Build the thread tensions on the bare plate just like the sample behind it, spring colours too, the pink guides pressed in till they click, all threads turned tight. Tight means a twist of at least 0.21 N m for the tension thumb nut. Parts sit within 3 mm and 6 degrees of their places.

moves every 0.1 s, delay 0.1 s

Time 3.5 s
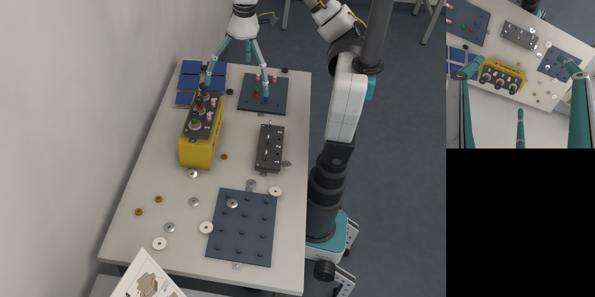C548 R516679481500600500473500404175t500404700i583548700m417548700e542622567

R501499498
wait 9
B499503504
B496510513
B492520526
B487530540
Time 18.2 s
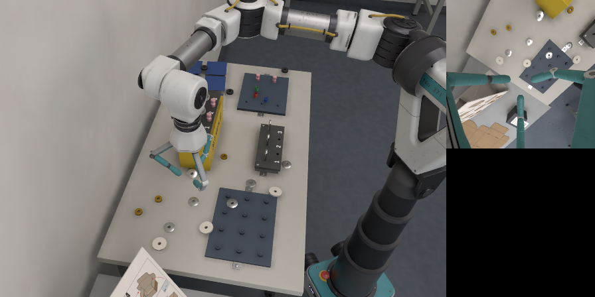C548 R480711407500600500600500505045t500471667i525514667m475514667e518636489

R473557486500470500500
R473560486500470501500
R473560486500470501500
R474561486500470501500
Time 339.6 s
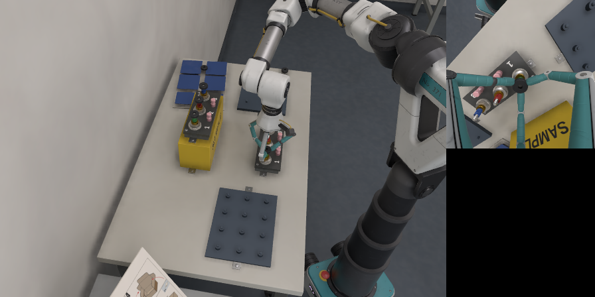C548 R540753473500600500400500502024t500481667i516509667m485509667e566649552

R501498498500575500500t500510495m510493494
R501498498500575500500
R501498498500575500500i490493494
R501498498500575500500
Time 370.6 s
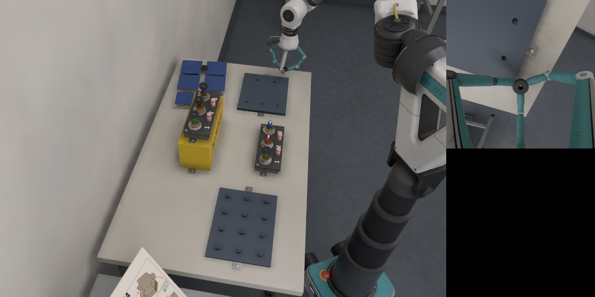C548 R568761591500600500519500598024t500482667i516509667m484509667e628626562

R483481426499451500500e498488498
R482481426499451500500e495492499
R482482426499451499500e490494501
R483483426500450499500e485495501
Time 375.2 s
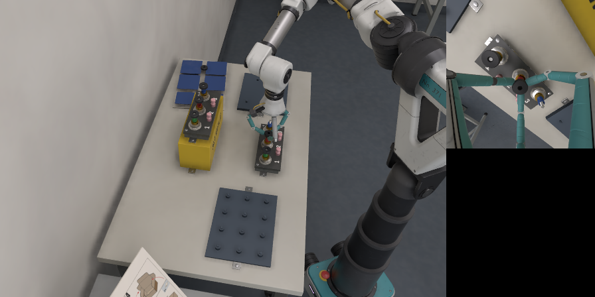C548 R544753491500600500519500598024t500481666i516508666m485509666e582638559

R500500498500576500500
R500500498500576500500
R500501498500575500500
R500501498500575500500
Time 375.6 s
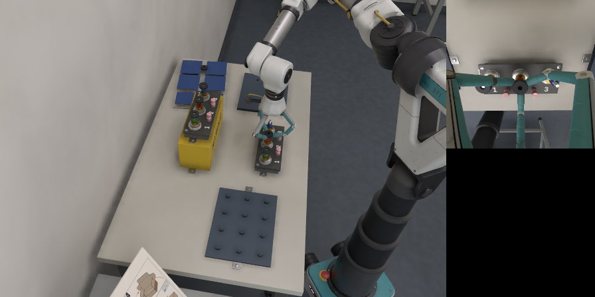C548 R544753491500600500579500561024t500481666i516508666m485509666e582638559

R500500498500575500500
R500500499500575500500
R499500499500576499500
R499501499500576499500
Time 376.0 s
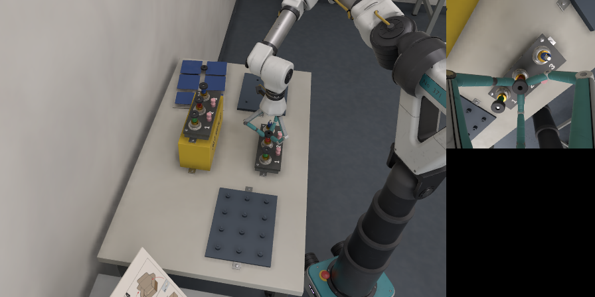C548 R544753491499600500599501484024t500481666i516508666m485509666e582638559

R499501499500576499500t500507497i496496498m503493498
R500500499500575500500
R500500499500575500500
R500500500500575500500
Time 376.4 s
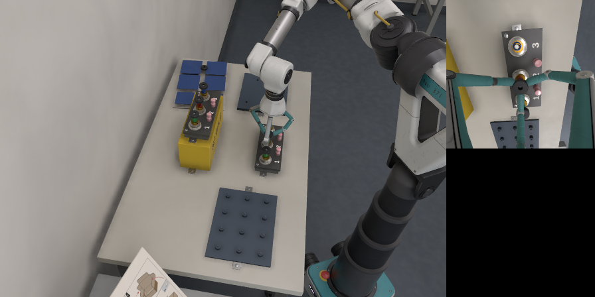C548 R544753490499600500547500412024t500481666i516509666m485509666e581638559

R500501500500576499500
R500501500500572499500
R501501500500553499500
R501500500500531500500
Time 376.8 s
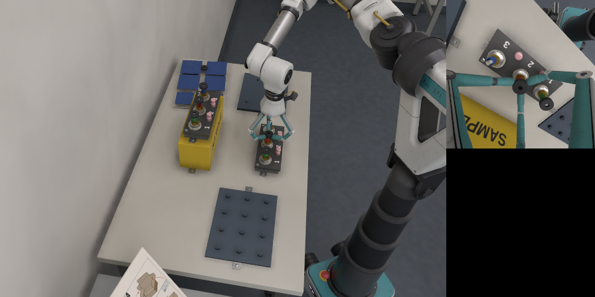C548 R543753490500600500479500402024t500481666i516509666m485509666e581638559

hold
hold
hold
hold
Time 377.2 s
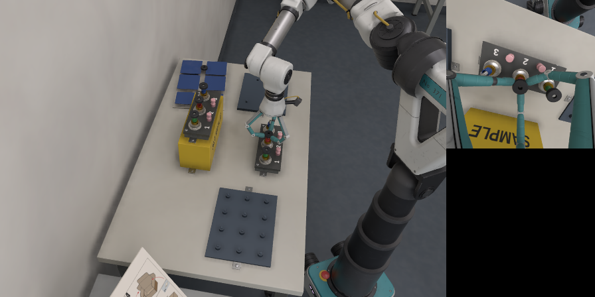C548 R543753491500600500462500407024t500481666i516509666m485509666e581638559

R501500500500499500500t500503498i498498499m502497499
R501500500500497500500t500499500i499500500m501500500
R501500500500496500500i501500500m499500500
R501500500500492500500t500499500i501500500m498500500
R501500499500474500500t500498500i502501500m497501500
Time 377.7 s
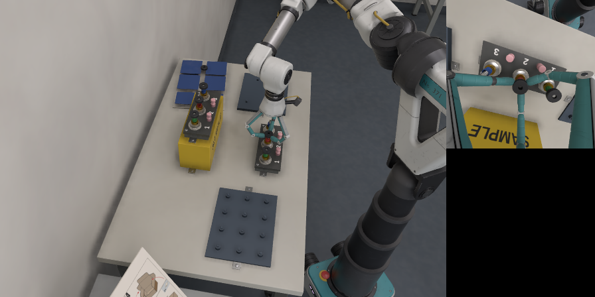C548 R543753491500600500465500406026t500480666i517510666m484510666e581638559

R501498499500453500500t500497500i502501500
R501497499500436500500t500498500i502500500
R501496499500428500500i502500500
R502496499500426500500i501500500m499501500
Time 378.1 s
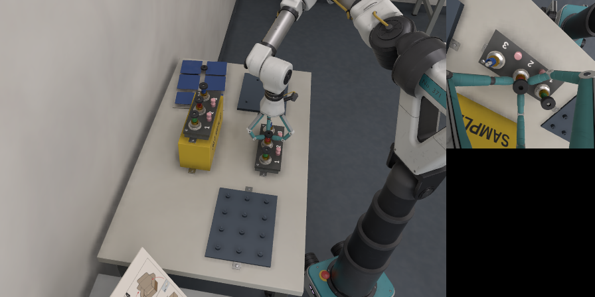C548 R543753491500600500513500401031t500477666i519511666m481511666e581638559

R501496499500425500500t500499501i501501501m498501501
R501496499500425500500
R501496499500424500500
R501497499500424500500
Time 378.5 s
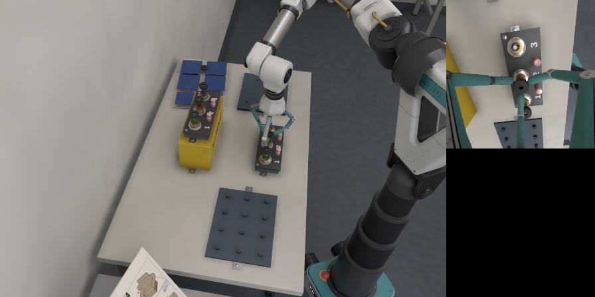C548 R543752491500600500581500442034t500477667i520511667m480512667e581637559

R502498499500424500500
R501499499500425500500e503500502
R502499499500425500500
R501499499500425500500
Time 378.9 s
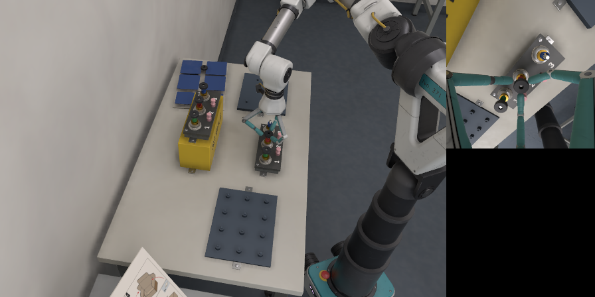C548 R543752491500600500598500520034t500476667i520511667m480512667e581637559

R502499499500424500500
R501499499500424500500
R501499499500424500500
R501499499500425500500
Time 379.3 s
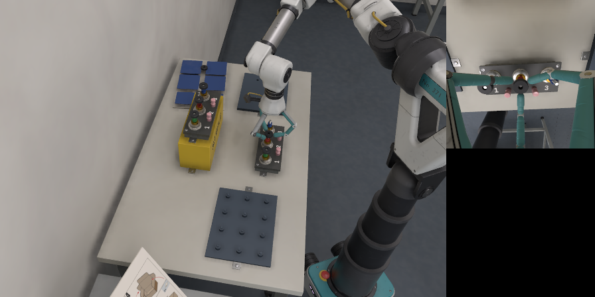C548 R543752491500600500551499586034t500476667i520511667m480512667e581637559

R501499499499425501500
R502499499500425500500
R502498499500424500500
R502498499500424500500
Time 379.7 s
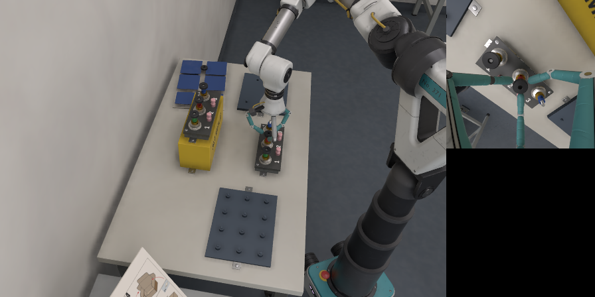C548 R543752491500600500472500596034t500476667i520511667m480512667e580636559

R501499499500424500500e504501502
R501499499500425500500
R501499499500425500500
R501499499500425500500
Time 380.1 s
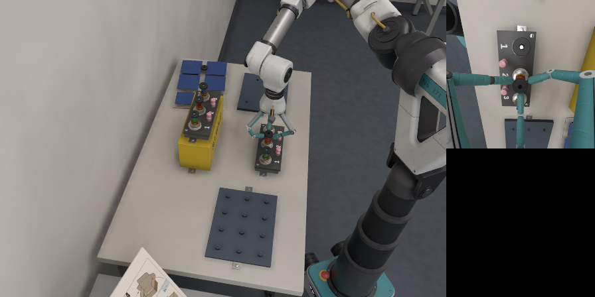C548 R543752491500600500410500544034t500476667i520511667m480512667e581637559

R501499499500424500500
R501499499500424500500
R501499499500428500500
R501499499500447500500
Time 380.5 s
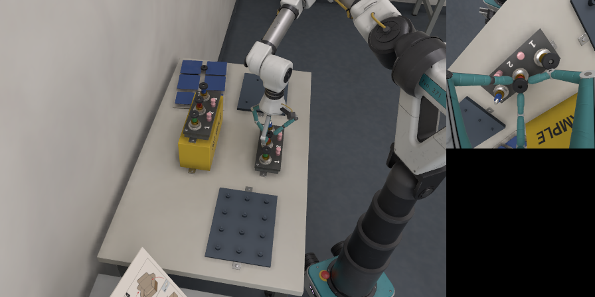C548 R543752491500600500407500464034t500476667i520511667m480512667e580636559

hold
hold
hold
hold
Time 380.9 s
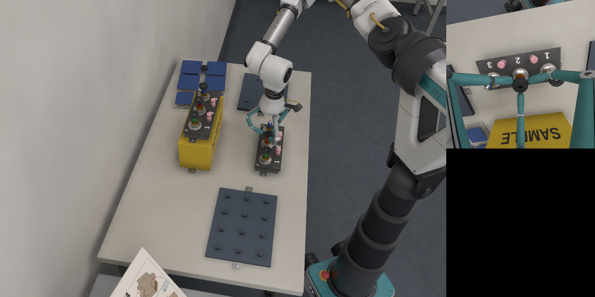C548 R543752491500600500425500433034t500476667i520511667m480512667e580636559

hold
R502499499500501500500t500505500i496498500m504497500
R502499499500502500500
R502499499500503500500t500505500i496498500m504498500
R501499499500504500500t500499500i500500501m504498500
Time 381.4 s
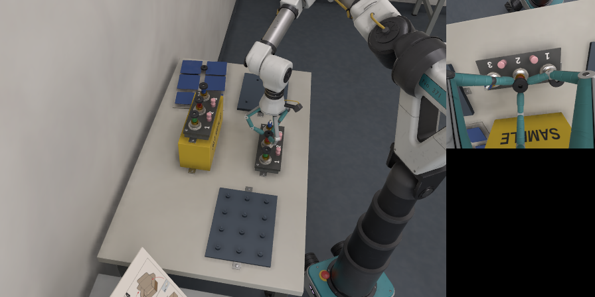C548 R543752491500600500425500434027t500480668i517510667m483509667e580636559

R501499499500504500500t500501500i499500500m501500500
R501499499500508500500t500505497i495497497m504497497
R501499499500526500500t500509495i491495495m507496495
R501499499500547500500t500508496
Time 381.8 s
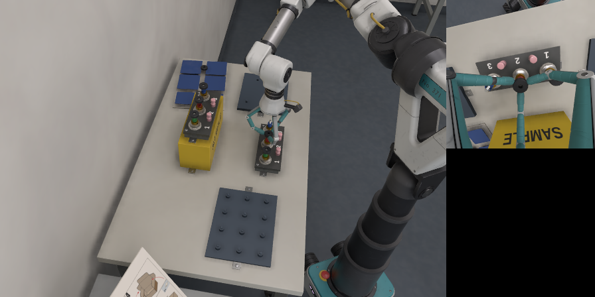C548 R543752491500600500421500439025t500481667i517509667m484509667e580636559

R501498499500564500500
R501498499500572500500t500506497m507495497
R501498499501574500500i491496496
R501498499501575500500t500508496i490496495m508494495
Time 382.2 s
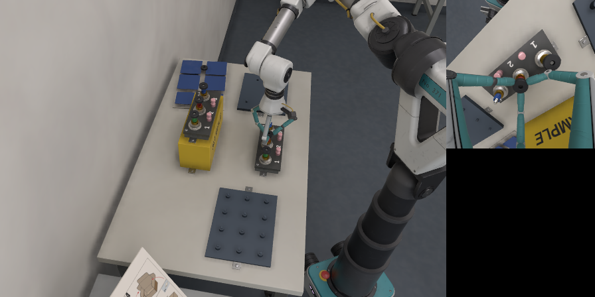C548 R543752491500600500400500501024t500481667i517509667m485509667e580636559

R501498499500575500500t500509496i489495495m509494495
R501498499500575500500i489495494m510493494e504500502
R501498499500575500500
R501498499500575500500
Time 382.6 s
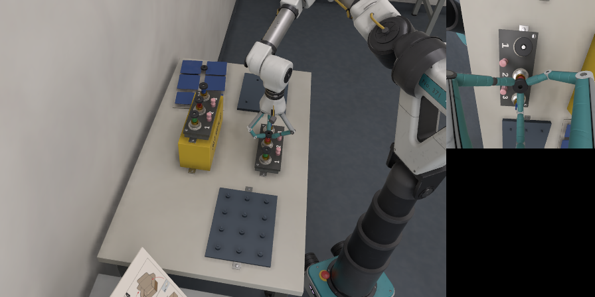C548 R543752491500600500440500580024t500482667i516509667m484509667e581636559

R501498499500576500500
R501498499500576500500
R501498499500576500500
R501498499500575500500
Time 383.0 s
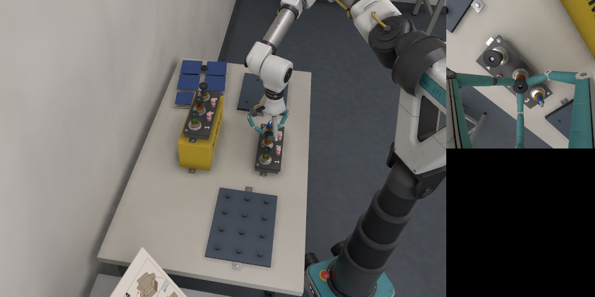C548 R543752491500600500518500598024t500482667i516509667m484509667e581636559

R501498499500575500500
R501498499500575500500
R501498499500575500500e504503501
R501499499500575500500
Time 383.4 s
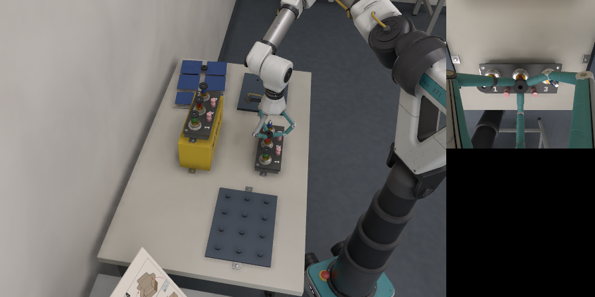C548 R543752491500600500578500562024t500482667i516510667m484509667e581636559

R501498499500575500500
R501498499500576500500
R501499499500576500500
R501499499500576500500
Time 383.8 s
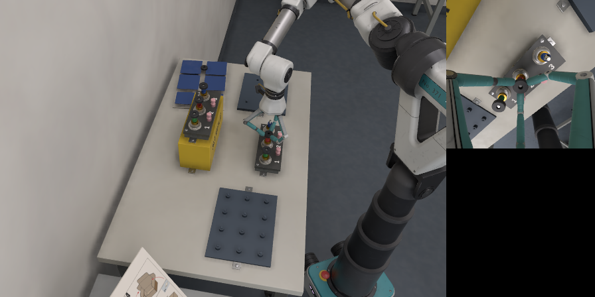C548 R543752491500600500599500485024t500482667i516510667m484509667e581637559

R500499499500575500500
R500498499500575499500
R500498499500575499500
R500499499500575500500
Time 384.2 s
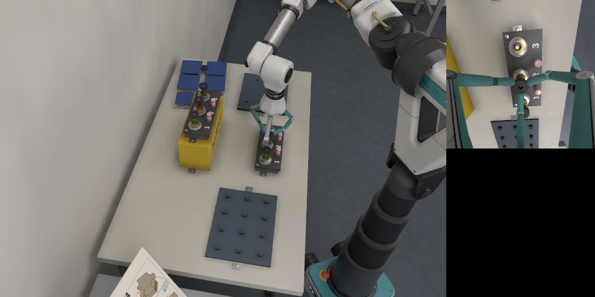C548 R544752491500600500556500417024t500482667i516510667m484509667e581637559

R500499499500575500500
R500498499500572500500
R500498499500553500500
hold
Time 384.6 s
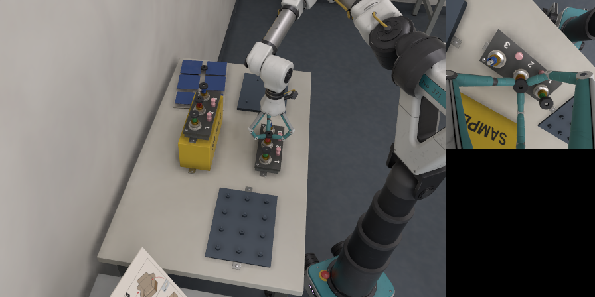C548 R544753491500600500479500402024t500482667i516510667m485509667e581637559

R500498499500512500500
hold
hold
hold
